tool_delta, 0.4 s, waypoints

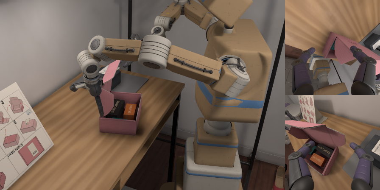R -77 686 1513, -74 50 -45, -34 30 89, 98, tips 0 -58 146, 0 57 146. L -158 704 1172, 6 92 40, -36 -35 86, 98, tips 0 58 146, 0 -57 147. Base. Camera 897, 2 49 87, 100 -3 0

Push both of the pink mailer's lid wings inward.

R519499552473491481501i500500500 L472579521503503519501t500500500i500500500 B500500500
